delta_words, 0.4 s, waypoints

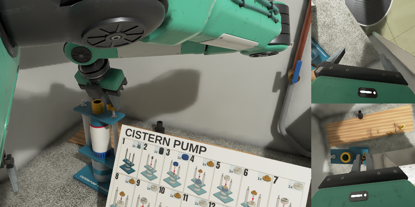R -113 325 621, 17 90 40, 92 0 -40, 15. L -386 460 440, 0 100 0, -93 0 -36, 110. Base. Camera 1402, 0 46 89, 100 0 0

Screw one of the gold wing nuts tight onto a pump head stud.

R down 8 near 1 tipaway 0 close 15 L right 0 tipaway 0 B500500500
